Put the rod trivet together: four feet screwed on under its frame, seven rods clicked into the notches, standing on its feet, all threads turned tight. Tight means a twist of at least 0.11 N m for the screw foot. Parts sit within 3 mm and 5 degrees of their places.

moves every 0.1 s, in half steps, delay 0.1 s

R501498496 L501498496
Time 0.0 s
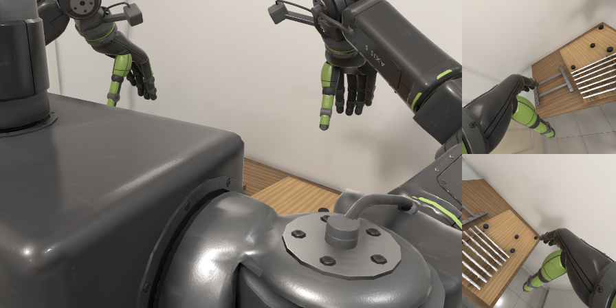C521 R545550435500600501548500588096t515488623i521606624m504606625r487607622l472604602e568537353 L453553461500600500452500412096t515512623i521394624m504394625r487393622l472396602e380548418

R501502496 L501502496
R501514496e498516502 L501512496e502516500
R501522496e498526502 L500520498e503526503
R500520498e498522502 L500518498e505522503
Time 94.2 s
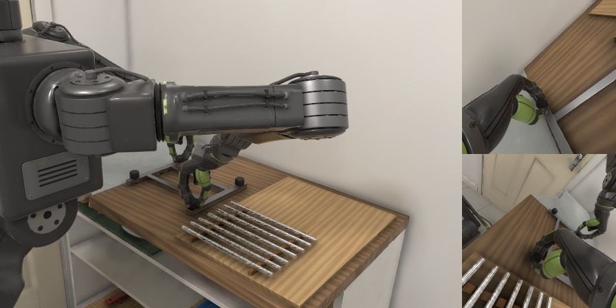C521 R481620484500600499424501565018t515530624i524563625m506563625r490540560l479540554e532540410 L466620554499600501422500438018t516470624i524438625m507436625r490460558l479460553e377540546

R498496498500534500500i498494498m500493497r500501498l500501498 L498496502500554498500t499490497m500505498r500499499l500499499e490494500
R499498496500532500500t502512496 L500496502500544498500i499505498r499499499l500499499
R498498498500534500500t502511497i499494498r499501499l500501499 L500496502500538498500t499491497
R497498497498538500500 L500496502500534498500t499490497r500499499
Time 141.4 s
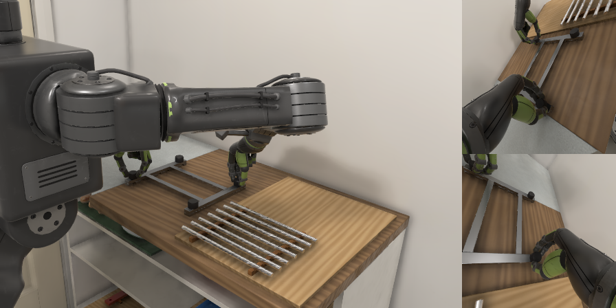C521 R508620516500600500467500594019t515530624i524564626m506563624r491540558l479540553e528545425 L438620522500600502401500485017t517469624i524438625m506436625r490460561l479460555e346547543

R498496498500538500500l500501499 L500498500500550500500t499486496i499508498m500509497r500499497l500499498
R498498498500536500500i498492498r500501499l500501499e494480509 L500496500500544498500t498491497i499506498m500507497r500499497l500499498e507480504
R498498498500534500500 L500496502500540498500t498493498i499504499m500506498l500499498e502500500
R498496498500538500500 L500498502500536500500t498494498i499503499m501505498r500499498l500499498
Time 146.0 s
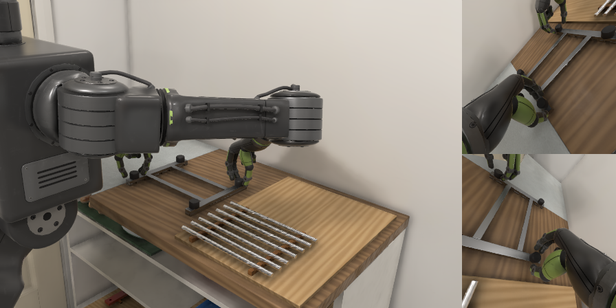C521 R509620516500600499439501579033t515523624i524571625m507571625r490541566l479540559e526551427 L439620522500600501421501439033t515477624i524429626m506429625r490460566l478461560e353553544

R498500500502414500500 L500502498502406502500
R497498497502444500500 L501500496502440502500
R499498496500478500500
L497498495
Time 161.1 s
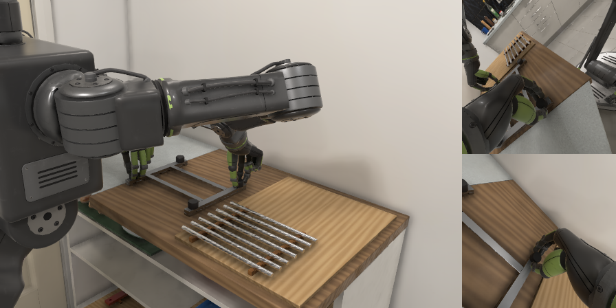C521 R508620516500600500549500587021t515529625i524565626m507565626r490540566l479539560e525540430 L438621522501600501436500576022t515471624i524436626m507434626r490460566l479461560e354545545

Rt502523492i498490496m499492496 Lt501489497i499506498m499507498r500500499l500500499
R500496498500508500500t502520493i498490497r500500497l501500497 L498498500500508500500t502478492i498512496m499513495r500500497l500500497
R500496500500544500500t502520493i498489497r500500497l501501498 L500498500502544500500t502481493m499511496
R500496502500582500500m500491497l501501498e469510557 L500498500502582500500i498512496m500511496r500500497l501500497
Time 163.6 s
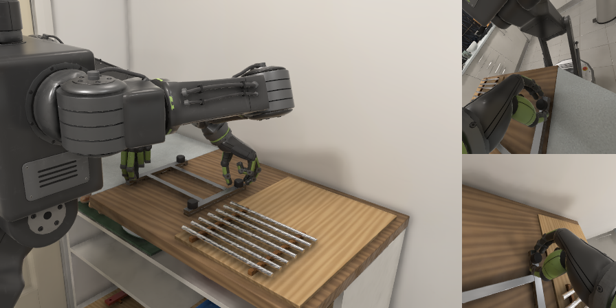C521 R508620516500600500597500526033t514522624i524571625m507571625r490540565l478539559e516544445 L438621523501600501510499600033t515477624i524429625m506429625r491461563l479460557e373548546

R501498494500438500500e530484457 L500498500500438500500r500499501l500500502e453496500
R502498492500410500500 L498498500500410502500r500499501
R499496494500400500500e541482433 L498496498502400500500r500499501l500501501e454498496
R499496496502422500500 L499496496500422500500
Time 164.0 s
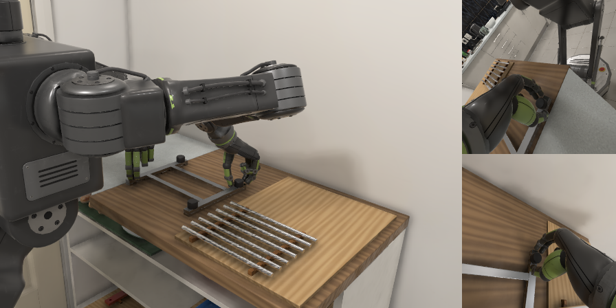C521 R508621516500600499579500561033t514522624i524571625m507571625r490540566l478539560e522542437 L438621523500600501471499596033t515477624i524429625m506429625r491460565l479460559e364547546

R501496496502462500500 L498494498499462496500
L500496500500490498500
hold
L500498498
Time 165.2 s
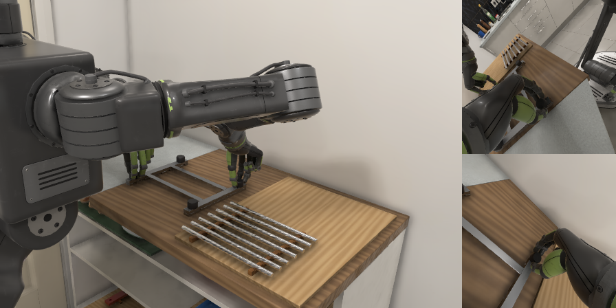C521 R508620516500600500553500585021t515528625i524564625m507565625r490540566l478539560e525540430 L438620523501600501440499580021t516471625i524435625m506434625r491460566l478461559e355546545

Rt504532486i497485495m499485493 Lt502477491i498509496m500511495r500500497l501500497
R500496500500522500500t504532486i497484495m499484494r500500497l501501497 L500498498500522500500t502478492i498509497r500500497
R498496500500560500500r500500497e479510541 L500498498500562500500i499510497m500511496r500500497l501500497e556508508
R500496502500590500500t505530487i498485495m500485494l500500498e464512564 L500498498500590500500m500512496r500500497l501500497
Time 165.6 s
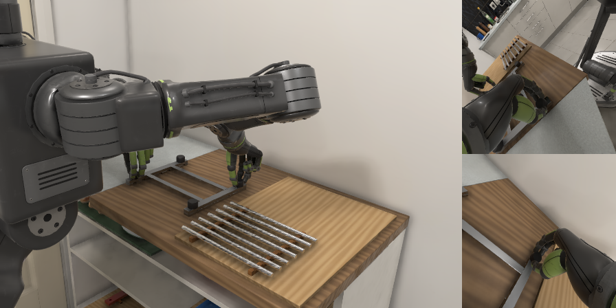C521 R508620516500600500558500581017t514531624i524563625m506564624r490540562l479539556e525541431 L438621523501600501445500583018t516468624i523436625m506435625r490460563l479461557e356546545

R501498504500600500500t508527489i498489496m500486494r500500497l500500498 L500498498500598500500t498479493i499511497r500500497
R500496502500580498500t511523491i498493497m500489495l500500498 L498498498500578502500t495477491i498512496m500511496r500500497l500500498
R500496498500540498500t515520494i499498499m499491496r500501497l500501498 L497498497500538502500t493475490i498513495m500511495r500500497l500500498e539500500
R501496496t518516496i499500500m499491497l500501498e492496510 L497498497502510500500t491477491i498513496l500499498
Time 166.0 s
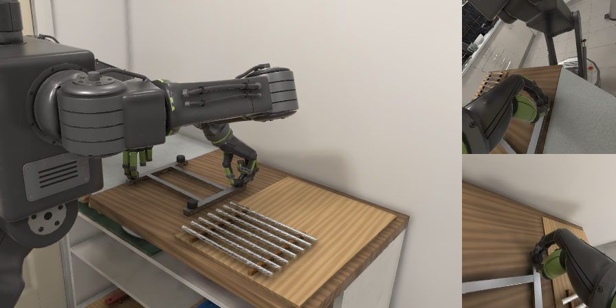C521 R508620517500600501595500531015t505531623i524558624m506565625r491540559l479540553e517545444 L438620523501600500505500600015t523467624i524437625m506437624r491460560l479461554e372549546

Rt516515496m499489496 L498498498502502500500t490479491i499511496m500510496r499499498
Rt509515496r499501499l500501499 Lt489479492i499510497m500509497l500499499
Rt499509497m500490496l500501499 Lt488481492i499508497m500508497r500499499l500499499
Rt494503499m500495498r499501499 Lt487482493i499507498r500499499
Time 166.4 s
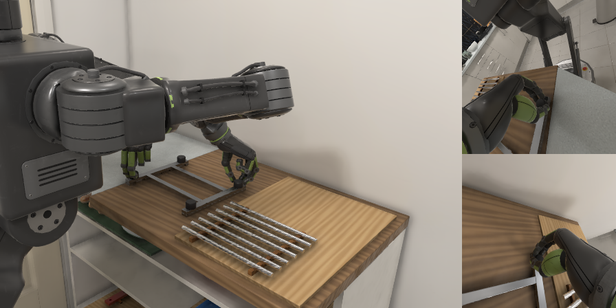C521 R508620517500600501596499526008t523538622i523559624m506564625r490541557l478541552e516544445 L438620523501600500510499600015t523467624i524438625m505437624r490460557l479460552e373547546

Rt493500500i500501500m500496499 Lt494488496i499505498m501506498
Rt494497501i501503501m500499500r500500501l500499501 L501498496t497496499i500502500m501502500
Rt496490502i501508502m501504501r500499504l501498505 Lt501501500i500499500m500499500r500501501
Rt497487502i501511502m501508501r500499508 Lt500503500i500497500m500497500
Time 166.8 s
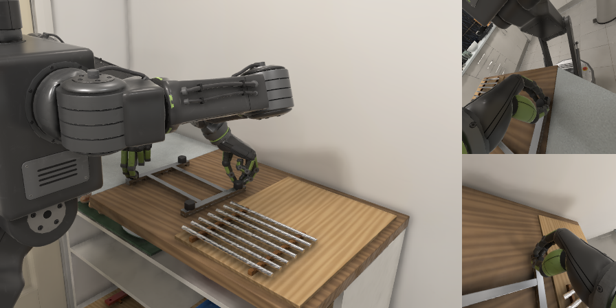C521 R508620517500600501596500526009t519537622i523559624m506563625r490542556l478542551e516544445 L438620523501600501509499600015t522467624i524438625m505436625r490459557l479459551e373547546

Rt497487501r500499505l501498506 Lt500504500i500495500m500495500
Ri500505500m500504500l500499504 Lt495508500i500493500m500493500r500500503l500501504
Rt500497500r500500502 Lt494507500m501496500r500501504l500501503
Rl500500502 Lt494504500r500500506l500501506
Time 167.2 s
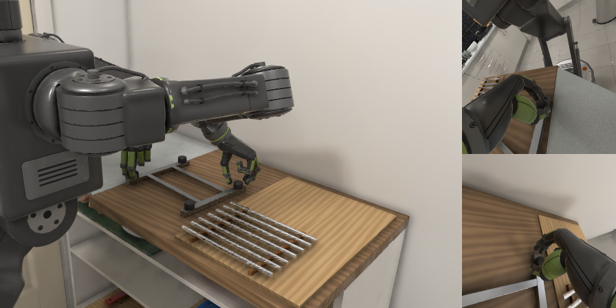C521 R508620517500600500596500526032t515523624i524570626m507570626r490540563l479539558e516544445 L438620523501600501510499600026t522473624i524432625m505431625r490460558l479460552e373547546

Rr500500502 Lr500499504
Rr500500502 Lr500499503l500500504
Lt499500500r500500502
Lr500500502
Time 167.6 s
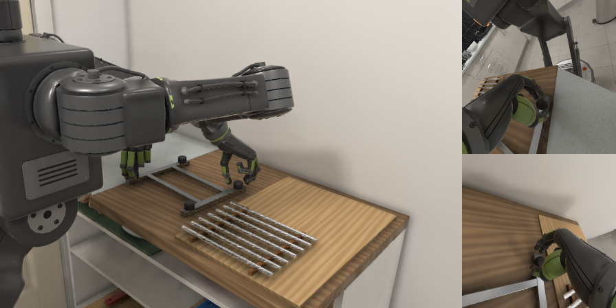C521 R508620517500600500596500526034t515522624i524571626m506570626r490540566l478539560e516544445 L438620523501600501510499600033t516477624i524429625m506429625r490460564l478461559e373547546

R501498496500504500500 L500498498500492500500
R501498488500522500500 L498498498500456500500
R498498479500540500500 L498498498500418500500
R497498485500548500500 L497498497500398500500e415494494
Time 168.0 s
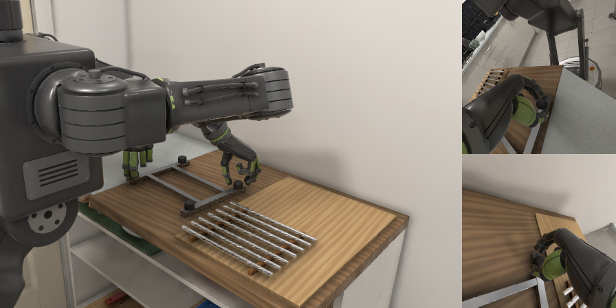C521 R508620515500600500599500516034t515522624i524571626m506571626r490540566l478539560e516545446 L438621523501600501488499599033t515477624i524429625m506429625r490460566l478460559e370547546

R497496493500548500500 L499496496500402500500
R500498498500530500500 L499496496500438498500
R500498498 L501496496
hold
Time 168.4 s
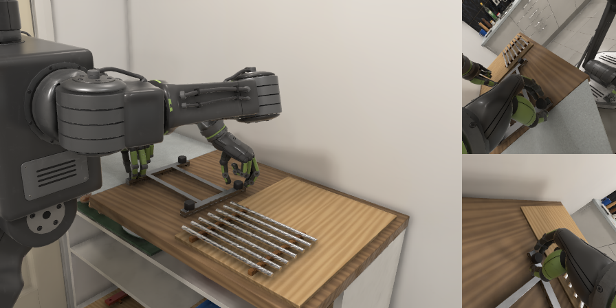C521 R507620514500600500599500489034t515522624i524571626m506571626r490540566l478539560e512548450 L438620523501600501438500578033t515477624i524429625m506429625r490460566l478460559e354546545

R503498497500500500500
R501498496t500505500i500494500m500494500 Lt500495500i499504500m500505500
R499498494 L499498496500500502500t500497500i499500500m500501500
R500498490500502500500i500494500m500494500 L497498493t501485496i499506499m500507498r500500498l501500499
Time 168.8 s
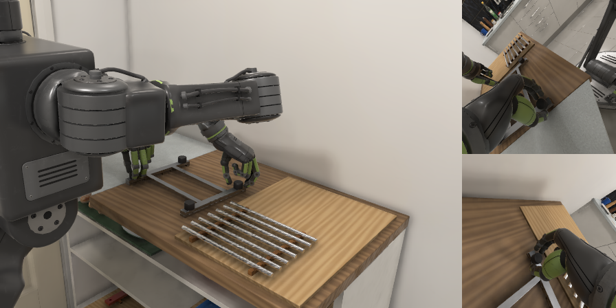C521 R508620514500600500599500488028t515525624i524568626m506567626r490540566l478539560e512548450 L438620523501600501437500577028t515475624i524431625m506432625r490460566l478460559e354546545

Rt500504500i500496500m500499500 L499498494t500497500i500503500m500504500r499500500l501501500
R499498494t500504500 Lt499504501i500502501r500500501
Rt500499500m500498499 Li500501501m500498501
Rt500510497i499493498m500492497r500500499l500500499 L501498496500502500500i500503500
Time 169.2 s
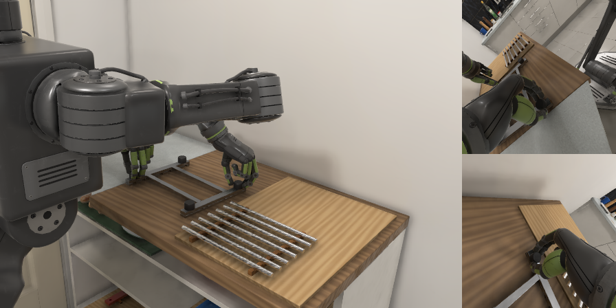C521 R508620513500600500599500487022t516528625i524565626m506566626r490540566l478539560e512548449 L438620522500600501437499577024t515473624i523434625m506435625r490460566l479461559e354546545

Rt501521493i498487496m499488495r500500497l501500497 Lt500495499i500502499m500502499
R500498498500502500500t502525491i498486495m499488495 L500498498500508500500t502479494i499508497m500511496r500500498l500499498
R500498498500510500500t501516495i498490497m499492497r500500497l501501497 L498498498500536500500t500495500i500502500m500504500r499500500l500499500
R501498496500518500500t502513496i498492497m500494498r500500497l501501497 L500498498500568500500t500495499m500502499e560508509
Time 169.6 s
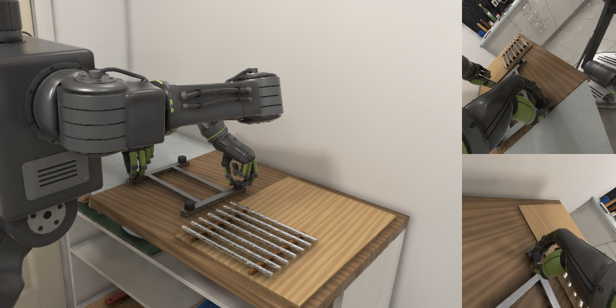C521 R508620513500600500599500486018t515530624i524562625m506562625r490540563l479539557e512548449 L438621523500600501441499581019t516470624i523438624m506435624r490460565l479461558e355546545

R501498496500524500500i498493498e484502517 L502498498500586500500t501481494i499507498m499509497r500500498l500500499
R500498498500524500500t502512497m500495498r500500497l500500498 L502498498500590500500t502467485i498514494m499516492l500500497
R498498498500524500500t503512497i499494498m500494498l500500498 L503498497500590500500t500466485i498515494m499516493r500500497
R498498498500524500500t505513496i499493498m500493497r500501497l500500498 L503498497502584500500t496468486i498515495m500517493r500500497l501499498e580498497
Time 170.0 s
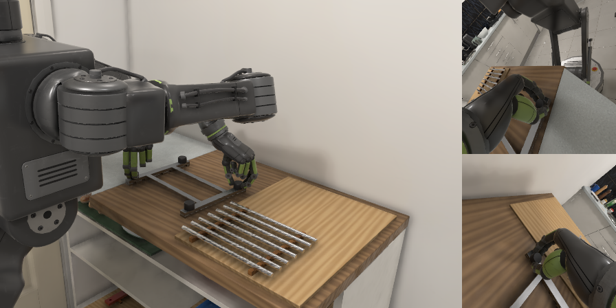C521 R508620513500600500595500469019t513529624i524562625m506564625r490540560l479540554e510548452 L438621523501600500500500600014t522467623i523440624m505437624r490460564l479460557e369548546

Rt506514496m500492497l500501498 L501496496502554500500t492470487m501515494r500500497l501499498
R498498498502506500500t506515496r500501498 Lt489474488i498514495m501513494r500500497l501499498
Rt507515496r500501498l500501499 Lt485479491i498511496m501509496r500500497l500500498
R498498498500500500500t507514496l500501499 Lt483484493i499505498m501507497l500500498
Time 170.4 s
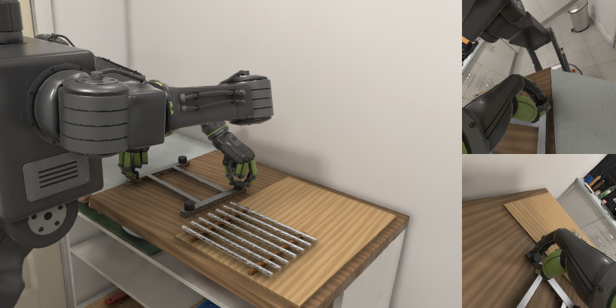C521 R508620513500600500592500461018t512530623i524562625m506564625r490541557l478541552e508550453 L438621522500600501532499595010t526465623i524441624m505439624r490460560l479459554e379548546

Ri498492497r500501499 Lt484488495i499503499m501505498r500499497l500500498
Lt486491496i500501499m501505498l500499498
Rt506509498i498494498m499493498 Lt493494498i499500500m500504498
Rt502503499i499498499m500497499 Lt499498500i500500501m500503499r500501501l500500501
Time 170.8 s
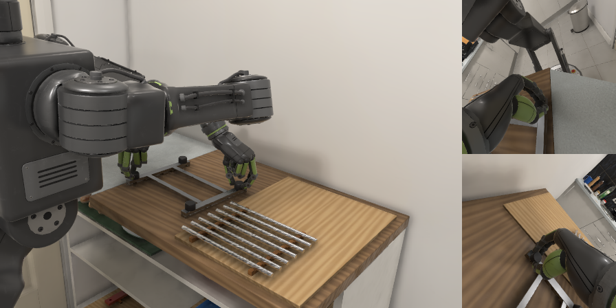C521 R508620513501600500592499461018t512530623i524563625m506565626r490542556l478542551e508550453 L437620523500600501532499595012t521466623i523442624m506436625r490459557l478459552e379547546

Rt500499500i500501500m500501500 Lt502501500i500499500m500501500
Rt500497500i500503500m500503500 Lt501503500i500497500m500498500
Rt500495500i500504500m500504499 Lt500505500i500495500m500496500
Rt501493501i499507500m500505500r500499504l501498503 Lt495514501i500486501m500488500r500500503l500500502
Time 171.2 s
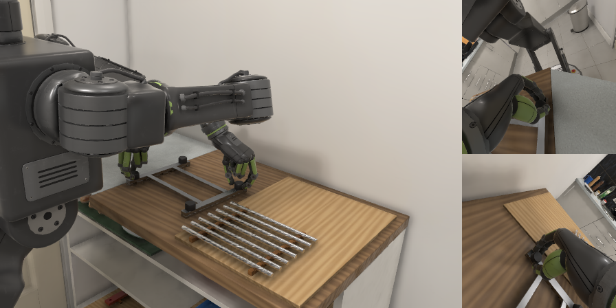C521 R508620513500600500592500461023t512528623i525566625m506568626r490542556l478542551e508550453 L438620522500600501532499595017t524468623i523439624m506434625r490460558l478459553e379547546

Rt502496501i499507500m500504500l501497503 Lt493513501i501485501m500491500r500500504
Ri499503500m500501500r500499507l500498505 L500498498500500500500t494508501i500491501m500496500r500501503l501502503
Lt496502500r500500502l501502503
Rt501500500r500500504l500500503 Lr500500502l500501504
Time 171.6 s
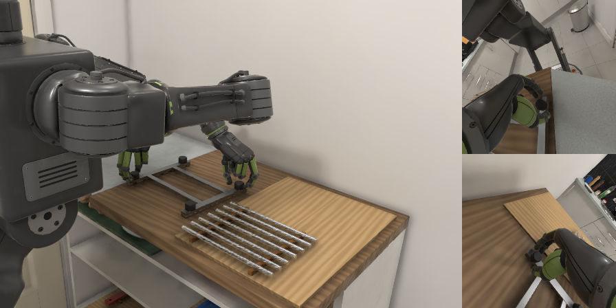C521 R508620513500600500592500461034t514523624i524572625m506572626r490541561l479539555e508550453 L438620522500600501532499595041t517481624i524425625m506425625r490460562l478460555e379547546

Ri500499500 Lr500500502
Rr500500502l501500502 Lr500500502l500500502
Lr500500502
Rl500500502
R500496498500498500500 L498496498500496500500r500499501
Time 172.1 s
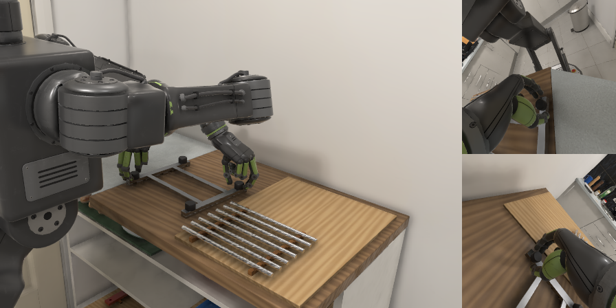C521 R508620513500600500592500461033t515523624i523571625m506571625r490541566l479539559e508550453 L438620522500600501532499595040t516481624i523426625m506426625r490461565l479461559e379547546

R500488498500488500500 L500484498500474500500
R499478496500476500500 L500470498500450500500
R499472496500474500500 L500460498500442500500
R501472496500478500500 L503460495502442500500e449480501
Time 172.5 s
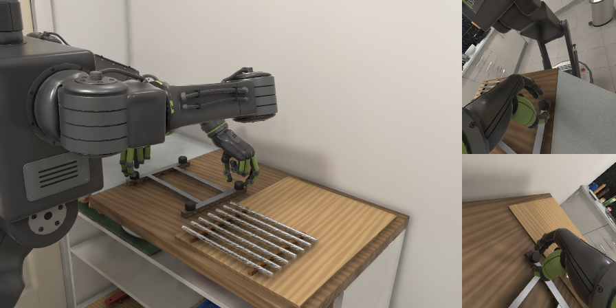C521 R508618513500600500595500470033t515523624i523571625m506571625r490541566l478539560e510548452 L438617523500600501513499599040t516481624i523426625m506426625r490460566l479461559e374547546

R501474496500480500500 L514470491502428500500e451480500
R504474493502478500500 L525482487500414500500e447486497
R508474483502468500500 L534488483498410500500e458484495
R515478470500456500500 L539490480500414500500e476476497
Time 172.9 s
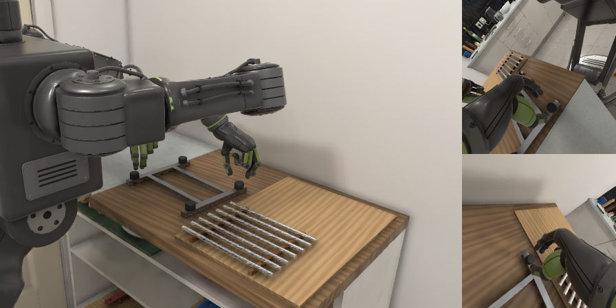C521 R508612512500600500599500489033t515523624i523571625m506571625r490541566l478539560e513543448 L442611521500600501453499588040t516481624i523426625m506426625r490460566l479461559e362543546

R523478458500448500500 L540490478500426500500e492470498
R527476449500446502500 L537490479500438498500e511466498
R529478443500448502500 L531492480500448498500e519464498
R529476443500452500500 L526494483500454500500
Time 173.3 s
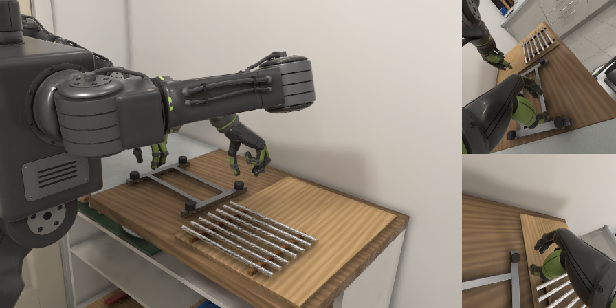C521 R513607503500600500596500527033t515523624i523571625m506571625r490541566l479539560e523538434 L450610517500600501415499553040t516481624i523426625m506426625r490460566l479461559e361536546

R526476444500454500500e533478401 L523496487500458500500
R526478444500456500500e525480401 L521494488500462500500
R526478444500456500500 L519494488500462500500
R526478446500456500500 L521494486500460500500
